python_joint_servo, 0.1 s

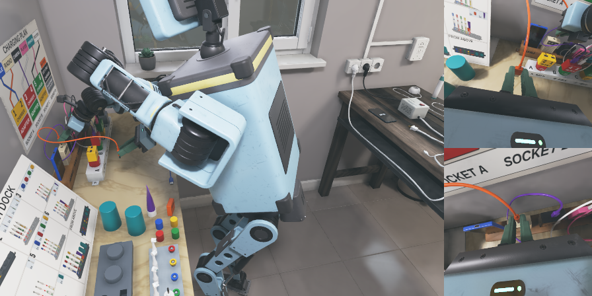R joints 86 5 -68 73 -144 62 36, 656 71 949, 61 35 -71, 49 -87 0, 10. L joints 134 -10 -128 129 -112 101 168, 386 89 968, 75 42 -51, 49 -87 0, 15. Torso joints 453. Base. Camera -177 796 1580, 23 -78 -58, -96 -29 2
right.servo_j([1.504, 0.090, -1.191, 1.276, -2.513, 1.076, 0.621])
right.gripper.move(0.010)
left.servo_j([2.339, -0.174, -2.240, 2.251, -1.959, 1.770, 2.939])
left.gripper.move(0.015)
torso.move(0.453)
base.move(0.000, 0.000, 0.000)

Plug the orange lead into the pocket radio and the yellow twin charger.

right.servo_j([1.494, 0.087, -1.198, 1.276, -2.535, 1.062, 0.632])
right.gripper.move(0.000)
left.gripper.move(0.000)
